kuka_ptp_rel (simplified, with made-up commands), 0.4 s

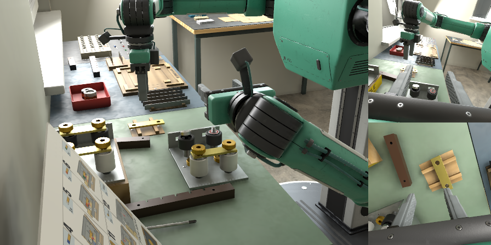R joints 91 20 -86 87 91 -94 88, 616 -29 124, 0 1 -100, -34 -94 -1, 50. L joints 34 38 1 92 128 -96 -54, 554 298 232, -10 -99 -5, -100 10 1, 58. Torso joints 483. Base. Camera 879 964 504, -32 -85 -42, -93 37 -3

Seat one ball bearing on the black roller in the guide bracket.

R: PTP_REL {A1 0.47, A2 -11.96, A3 -0.35, A4 -4.66, A5 0.29, A6 0.52, A7 -1.47}
L: PTP_REL {A1 -0.22, A2 -0.07, A3 -0.02, A4 0.01, A5 -0.12, A6 0.00, A7 -0.23}
SET_torso({t1 2.5})
